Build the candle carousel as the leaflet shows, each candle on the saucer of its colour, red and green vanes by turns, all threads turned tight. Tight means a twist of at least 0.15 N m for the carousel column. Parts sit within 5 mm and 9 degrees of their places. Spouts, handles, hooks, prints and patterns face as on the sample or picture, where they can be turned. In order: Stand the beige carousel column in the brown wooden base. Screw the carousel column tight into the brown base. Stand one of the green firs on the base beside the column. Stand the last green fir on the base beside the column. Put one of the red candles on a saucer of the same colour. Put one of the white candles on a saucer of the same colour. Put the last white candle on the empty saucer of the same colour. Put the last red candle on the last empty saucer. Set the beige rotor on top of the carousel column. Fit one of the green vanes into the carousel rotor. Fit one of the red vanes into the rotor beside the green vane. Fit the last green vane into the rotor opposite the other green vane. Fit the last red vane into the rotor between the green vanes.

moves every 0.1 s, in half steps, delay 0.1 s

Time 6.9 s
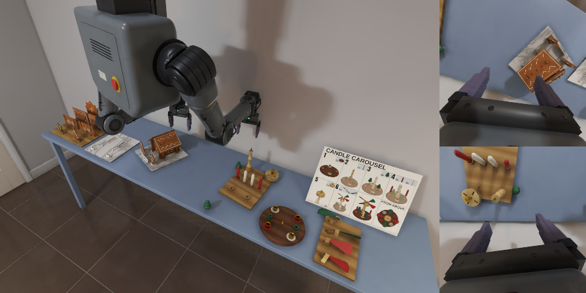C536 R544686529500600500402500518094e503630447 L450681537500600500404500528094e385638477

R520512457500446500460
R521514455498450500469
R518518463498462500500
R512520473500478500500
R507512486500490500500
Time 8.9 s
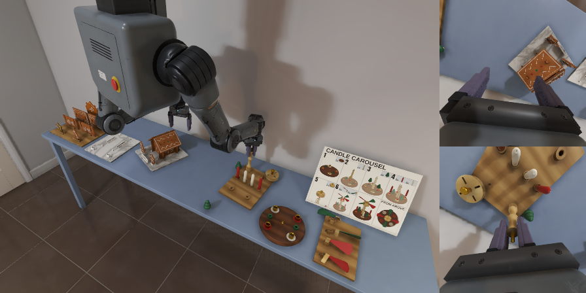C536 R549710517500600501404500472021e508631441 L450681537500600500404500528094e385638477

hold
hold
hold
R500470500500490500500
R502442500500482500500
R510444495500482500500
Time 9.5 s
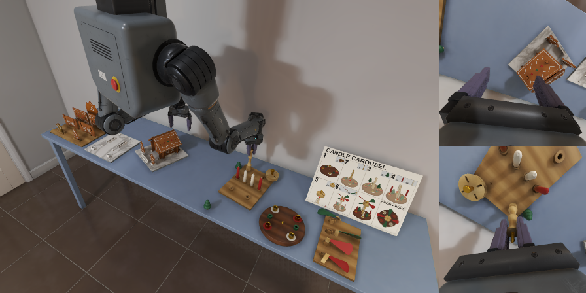C536 R549704517500600501406500465020e507632440 L450681537500600500404500528094e385638477

R525460485500482500500
R550474461500476500500
R574482436498468500500
R581490416498458500500
R575494406500450500500
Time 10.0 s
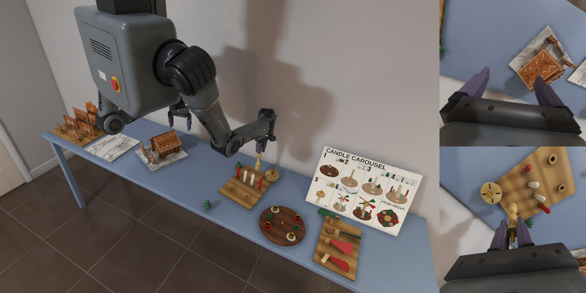C536 R564696504500600500420500440020e511632436 L451681537500600500404500528094e385638477

R566498398500442500500
R560500391500440500500
R554500389500438500500
R545502384498436500500
R535504384498436500500e504506462
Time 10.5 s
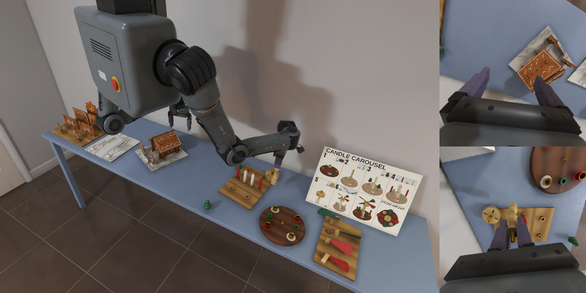C536 R580696474500600500466501406020e516633424 L450681537500600500404500528094e385638477

R529504381500438500500e488510465
R519506379500442500500e476514467
R511506378498446500500e468514468
R499510380498452500500e460516472
R488514389500460500500e458516472
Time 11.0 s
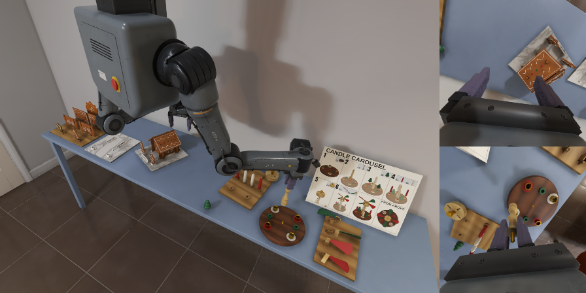C536 R584698440500600501519501402020e509637415 L451681537500600500404500528094e385638477

R485518415500474500500e464512470
R485518445498486500500e472508472
R491512473
hold
hold
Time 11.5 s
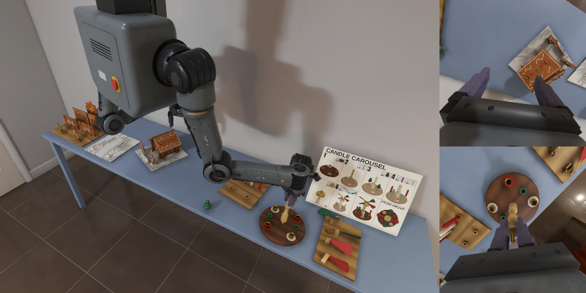C536 R581701426500600500532500405020e503639410 L450681537500600500404500528094e385638477

hold
hold
R500502502
R500506502
R500508500
R500508500
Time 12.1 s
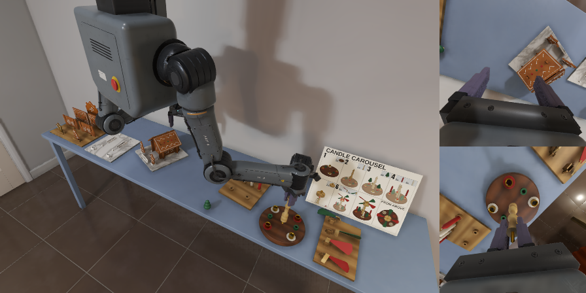C536 R581702427500600500532500405020e503639408 L450681537500600500404500528094e385638477

R500508502
R500508502
R500508500
R500506500
R500506500
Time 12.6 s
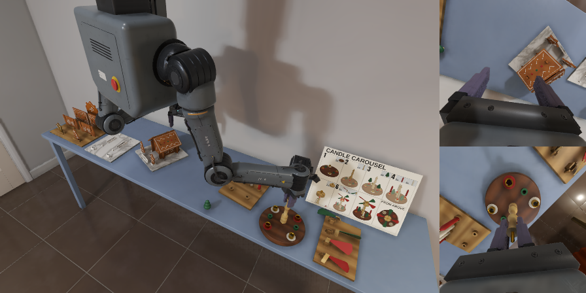C536 R581705427500600500532500405020e503639406 L450681537500600500404500528094e385638477

R500508500
R500508500
R500508500
hold
R500504502500500500500
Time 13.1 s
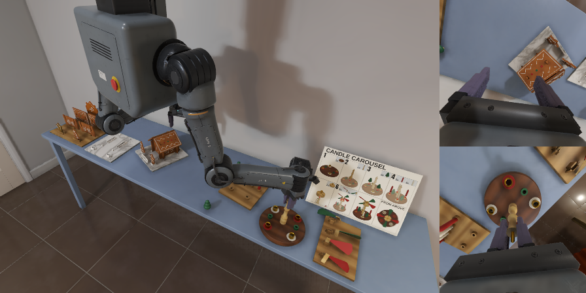C536 R581706426500600500532500405020e504638404 L450681537500600500404500528094e385638477

hold
hold
R500504502500532500500
R500504502500566500500
R500504502500588500500
R500504502502602500500
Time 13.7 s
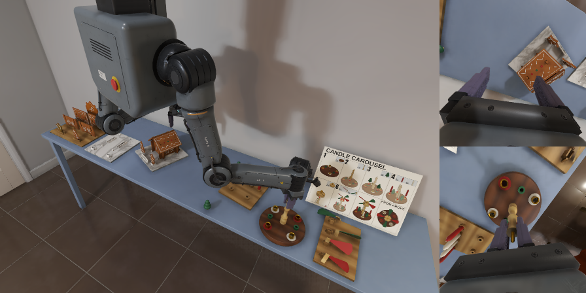C536 R581706426500600500500500400020e500639406 L450681537500600500404500528094e385638477

R500504502502608500500
R500504502502608500500
R500504502502608500500
R500504502502608500500
R500504502502608500500
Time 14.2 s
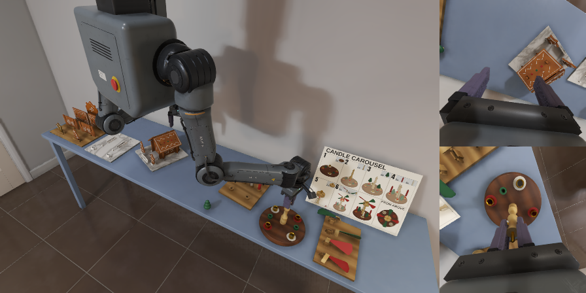C536 R581706426500600499415500448020e494641409 L450681537500600500404500528094e385638477

R500504502502610500500
R500504502502608498500
R500504502502608498500
R500504502502610498500
R500504502502608498500
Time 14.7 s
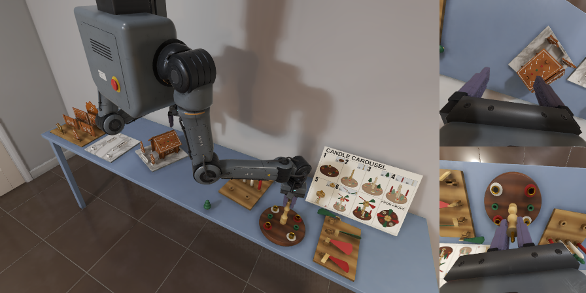C536 R581706426500600500411500546020e492641411 L451681537500600500404500528094e385638477

R500504502502608498500
R500504502500608498500
R500504502500608500500
R498504502500608500500e515496521
R498504502500608500500
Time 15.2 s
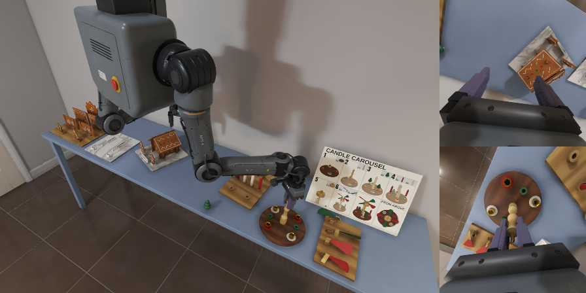C536 R581706426500600499494501600020e495640414 L450681537500600500404500528094e385638477

R500504504502608500500
R500504504502610498500
R500504504502602498500
R500504504502562498500
R500504504502522498500
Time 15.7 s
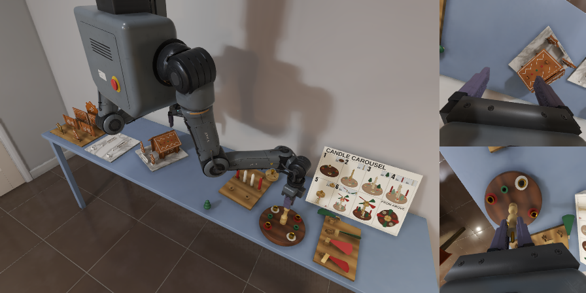C536 R581706426499600499578501563020e500639419 L451681537500600500404500528094e385638477

hold
hold
R500500500500500500500
hold
hold
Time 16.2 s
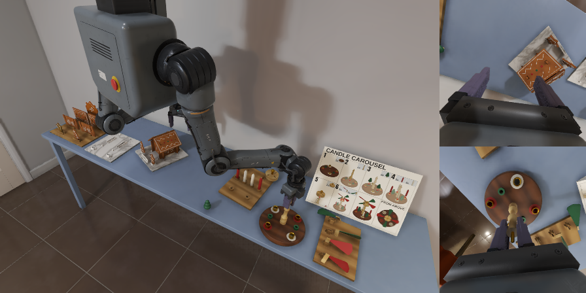C536 R581706426499600499581501559020e500639419 L450681537500600500404500528094e385638477

hold
R500500502500500500511
hold
hold
hold
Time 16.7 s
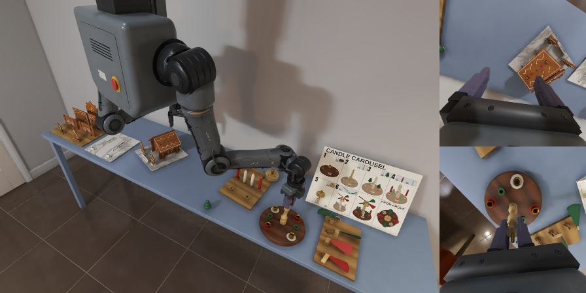C536 R581706426499600499581501559031e500639419 L450681537500600500404500528094e385638477

hold
hold
R500500500500486500500
R500502502502456500500
R500504500502426500500
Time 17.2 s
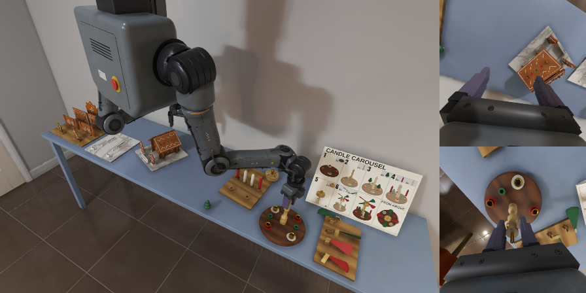C536 R581706427500600499571501571031e499639419 L450681537500600500404500528094e385638477

R498502500500404500500
R498500498500390500500
R500498498502388500500
R500498500502388500500
R500500500500388500500
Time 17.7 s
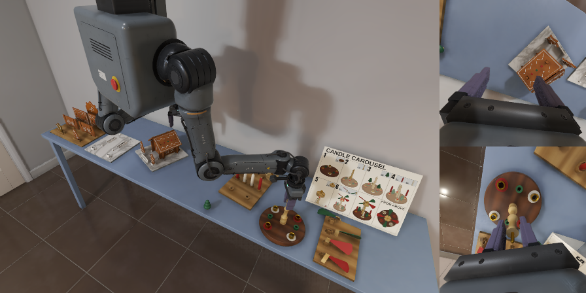C536 R581706427500600500476500597031e494640413 L450681537500600500404500528094e385638477

R500500500500388500500
R500500498500388500500
R500500500500388500500
R502500500500388500500
R502500500502388500500
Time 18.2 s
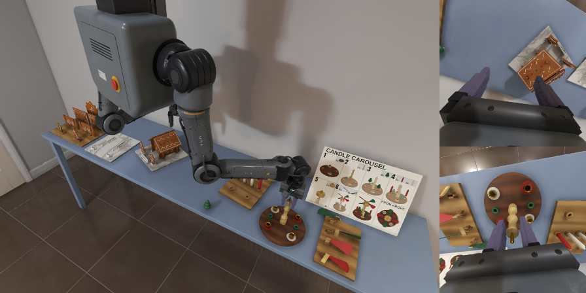C536 R581706426500600499403500524031e493641410 L450681537500600500404500528094e385638477

R500500500502388500500
R500500502500388500500
R500500502500388500500
R500500500500386500500
R500500500500386500500
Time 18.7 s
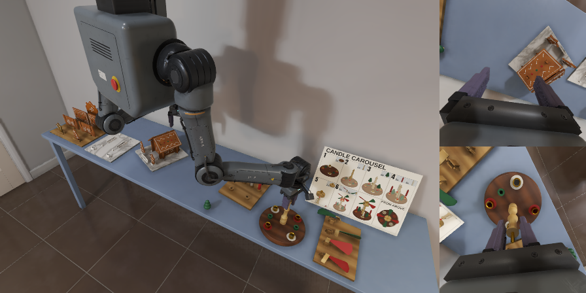C536 R581706426501600500434500425031e496640408 L450681537500600500404500528094e385638477

R500500500500388500500e521496491
R500500500500388500500
R498500502500388502500
R500500500500388502500
R502500500500388500485e538486472
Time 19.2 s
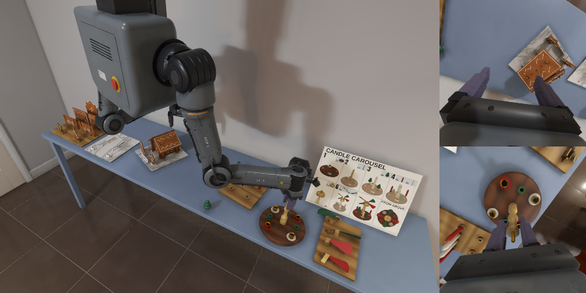C536 R581706427500600500536500407031e504638402 L450681537500600500404500528094e385638477

R500500500500388500500
R498500500502406502500
R500500498502452502500
R500500502500500500500
R500500502500542500500e481510523
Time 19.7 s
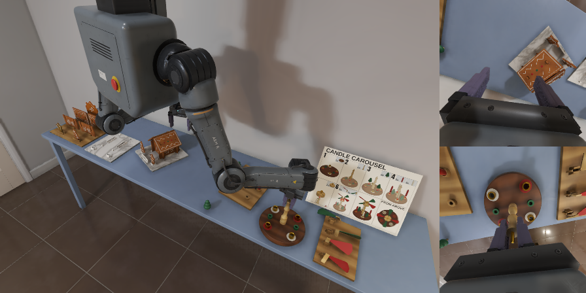C536 R581706426500600500584500445021e511635395 L450681537500600500404500528094e385638477

R500502502500574500494
R500502502500596500500
R500504502502608500500
R500506502502612500500e460514530
R500508500502612500500
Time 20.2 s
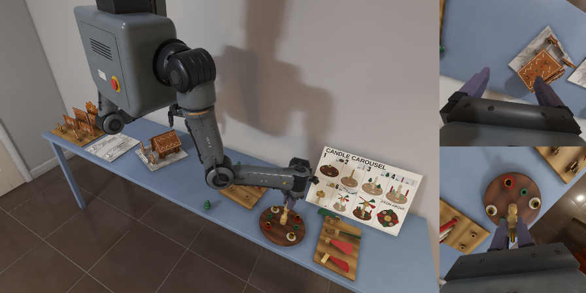C536 R581707426501600500511500401021e502639404 L450681537500600500404500528094e385638477

R500508500502612500500
R500508500500614500500
R500508500500614500500
R500508500502612500500
R500508500502612500500
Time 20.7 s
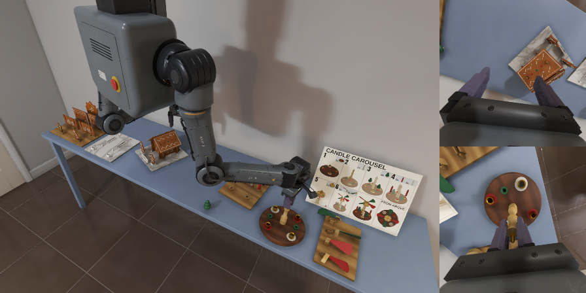C536 R581707426500600500419500442021e495640408 L450681537500600500404500528094e385638477

R500508500500614500500
R500508500500614500500
R500508500500612500500
R500508500500612500500
R500508500500612500500
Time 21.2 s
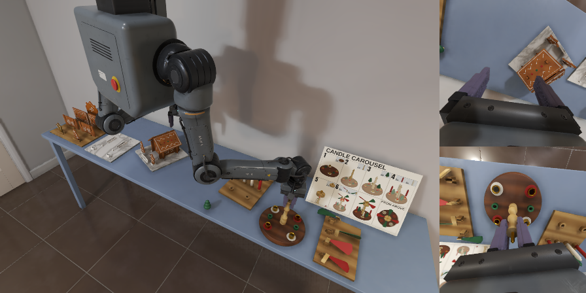C536 R581707426500600499415500552021e493641411 L450681537500600500404500528094e385638477

R500508500500612498500
R500508500500614498500
R498508500500614500500
R498508500502612500500e513496525
R498508500502612500500e516494529
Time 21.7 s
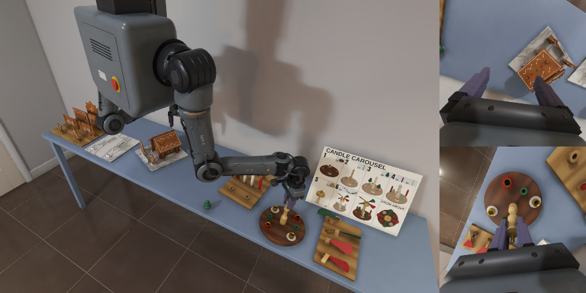C536 R581707426500600500494500600021e494640414 L451681537500600500404500528094e385638477

R498508500500612500500
R498508500500612500500
R498508500502612500500
R498508502502612500500
R498508502500596500500
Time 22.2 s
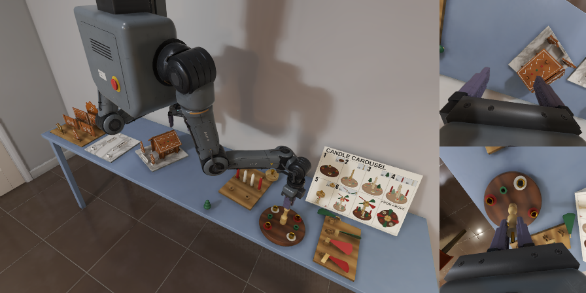C536 R581707426500600500584500554021e500638422 L450681537500600500404500528094e385638477

R498506500500552500500
R498506502500516500500
hold
hold
R500500500
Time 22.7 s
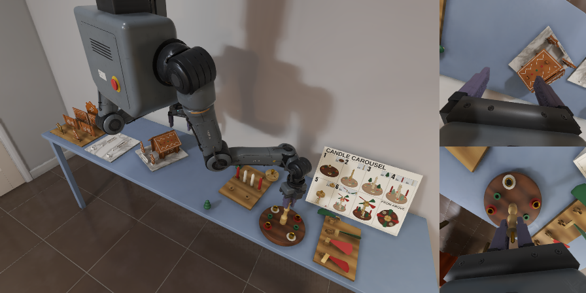C536 R581707426500600500594500534021e501638424 L451681537500600500404500528094e385638477

hold
hold
hold
R500500502500500500510
hold
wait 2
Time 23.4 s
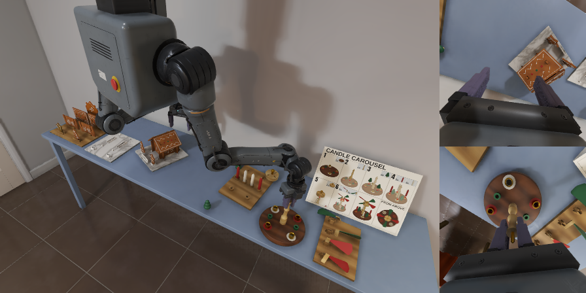C536 R581707426500600500594500534028e501638424 L450681537500600500404500528094e385638477

hold
hold
R500500498500492500500
R500502500500464500500
R498504500500434500500
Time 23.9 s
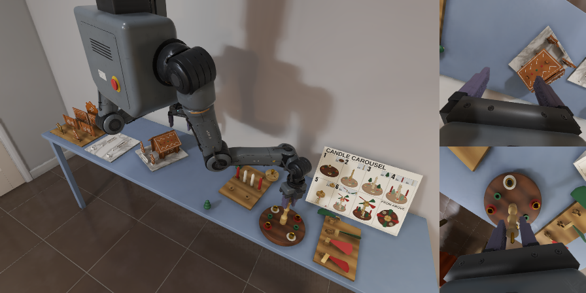C536 R581707427500600500589500545031e501638423 L451681537500600500404500528094e385638477

R498502498500410500500
R500500498500396500500
R500498500500390500500
R500498502500390500500
R500500500500390500500
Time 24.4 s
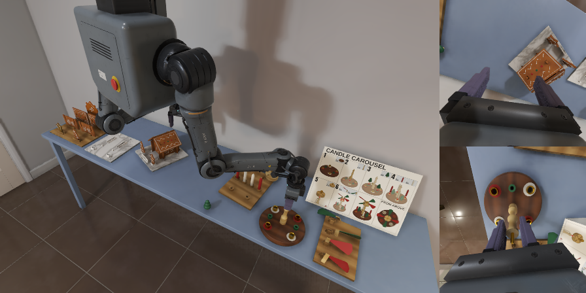C536 R581707427500600499512501599031e495640415 L450681537500600500404500528094e385638477

R500500500502392500500
R500500500502392500500
R500498500500390500500
R500500500500390500500
R500500500500390500500
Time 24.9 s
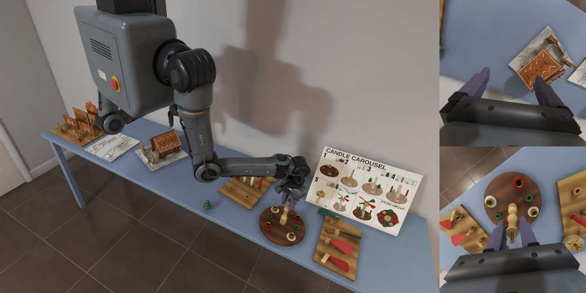C536 R581707426500600499419500559031e492641411 L450681537500600500404500528094e385638477

R500500500502390500500
R500500500502392500500
R500500502500392500500
R500500500500390500500
R500500500500390500500
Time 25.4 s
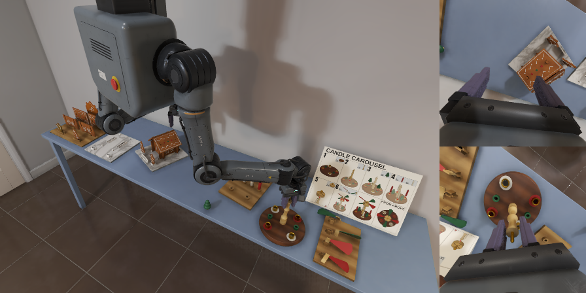C536 R581707427500600500409500459031e494640409 L450681537500600500404500528094e385638477

R502500500500390500500
R502500500500390500500
R500500502502392500500e518496493
R500500500500392502500
R498502500500390502500
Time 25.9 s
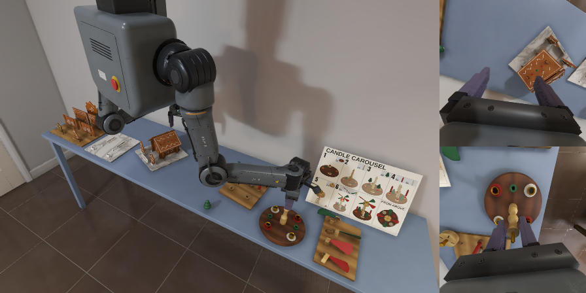C536 R581707427500600500492500400031e500639405 L450681537500600500404500528094e385638477

R502500500500390500500
R500500500500392500486e534490472
R500500500500392500500
R500500500502402502500e536484466
R500500498502442502500
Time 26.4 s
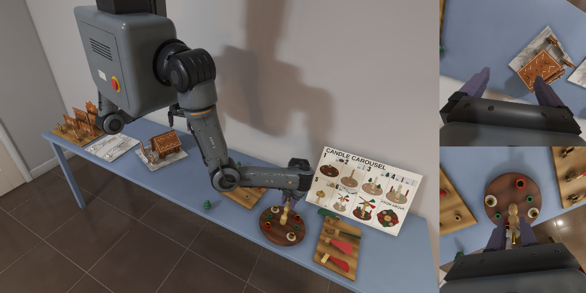C536 R581707426500600500581500442021e510635396 L450681537500600500404500528094e385638477

R498500502500490500500
R500500502500534500500
R500500502502568500494
R500502502500594500500e464516536
R500504502502608500500
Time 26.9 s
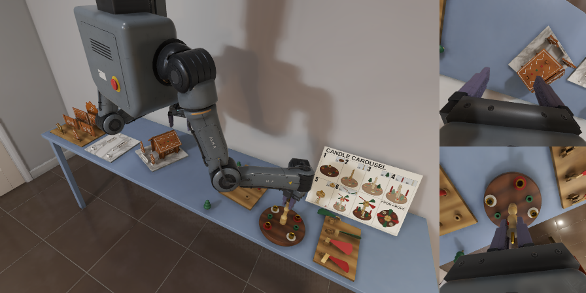C536 R581707426501600500554499416021e506637400 L450681537500600500404500528094e385638477

R500506502502612500500
R500508502502612500500
R500508502502614500500
R498508502502614500500
R500508502502612500500
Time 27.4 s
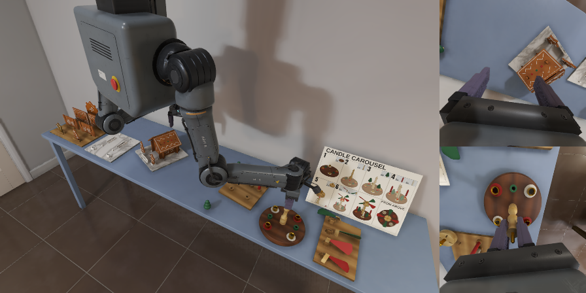C536 R581707426501600499453500412021e497640406 L450681537500600500404500528094e385638477

R500508502502612500500
R500508502502614500500
R500508502502614500500
R500508502500614500500
R500508502500612500500
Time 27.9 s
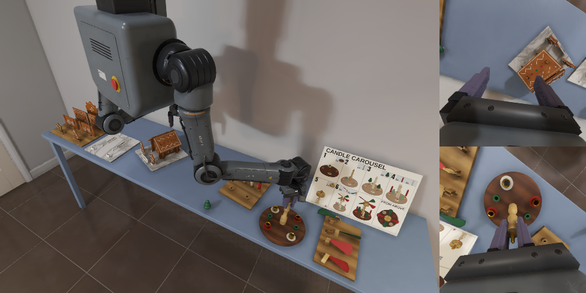C536 R581707426500600499400500498021e493640410 L450681537500600500404500528094e385638477

R500508502500612500500
R500508502500614498500
R500508502502614498500
R500508502502614500500
R500508502500612500500
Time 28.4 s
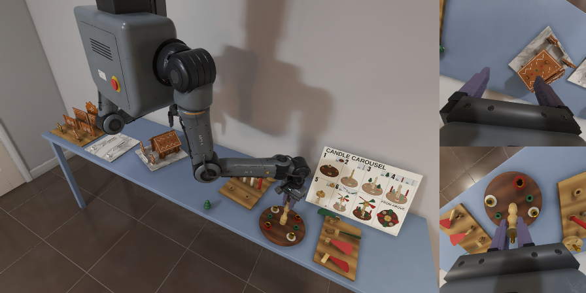C536 R581707426500600500450500586021e493640412 L450681537500600500404500528094e385638477

R500508502500612500500e515498523
R500508502502614500500
R500508502502614500500
R500508502502614500500
R500508502502612500500
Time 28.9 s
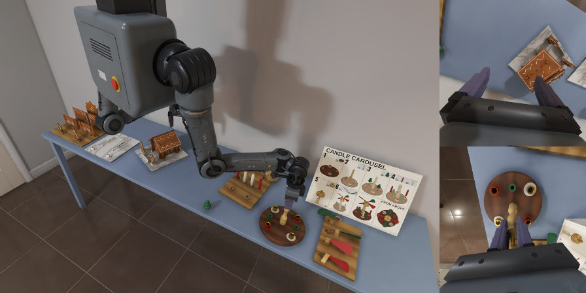C536 R581707426500600500551500586021e497640418 L450681537500600500404500528094e385638477

R500506502502612500500
R498506502500602500500
R498506502500562500500
R498506502502522500500
hold
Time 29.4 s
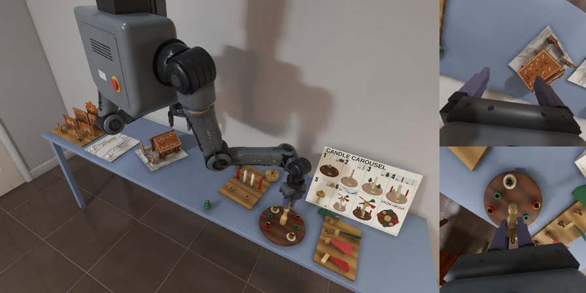C536 R581707426500600500594501534021e502638424 L451681537500600500404500528094e385638477

hold
R500500500500500500500
hold
hold
hold
R500500500500500500510
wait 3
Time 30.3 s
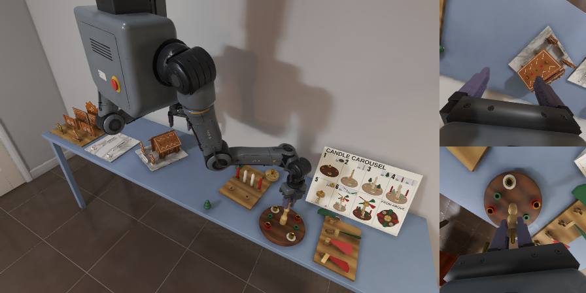C536 R581707426500600500594500534021e502638424 L450681537500600500404500528094e385638477

hold
hold
R500500500500498500500
R500502502500472500500
R500504502500438500500
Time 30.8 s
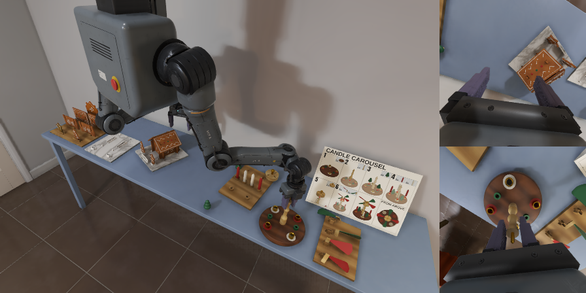C536 R581707426500600500593500537031e501638423 L450681537500600500404500528094e385638477

R498502500500412500500
R498500498502398500500
R498498500502392500500
R500498500500390500500
R500498500500390500500
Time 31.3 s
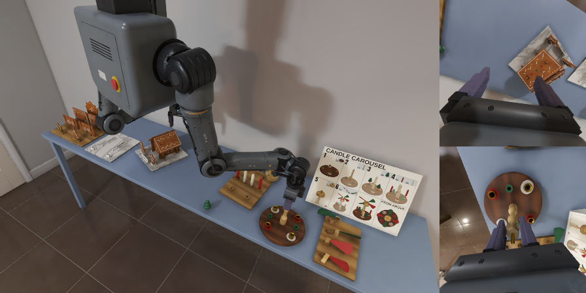C536 R581707427500600500527500596031e495640415 L450681537500600500404500528094e385638477

R500498500500392500500
R500500500500392500500
R502500500502390500500
R500500500502390500500
R500500500500390500500
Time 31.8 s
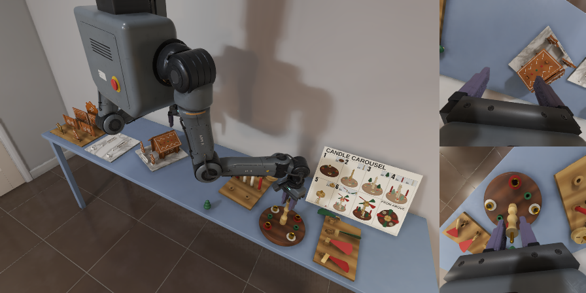C536 R581707426500600500429500571031e492641412 L450681537500600500404500528094e385638477

R500500500500390500500
R502500500500390500500
R500500500500390500500
R498500500502390500500
R500502500502392500500
